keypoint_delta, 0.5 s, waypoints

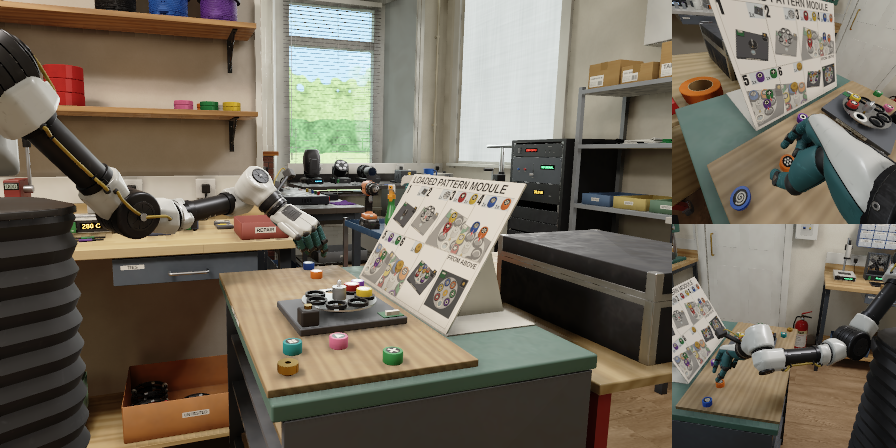R -51 241 1201, 30 88 36, 77 0 -64, 21, tips 15 21 124, 15 72 125, 7 43 74, -10 40 66, -22 39 60. Base. Camera 317, 0 14 99, 100 -1 0

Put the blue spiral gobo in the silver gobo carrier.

R485513558474495517492496527t500501500i500499500m500501500r500500500l500500500 B500500500
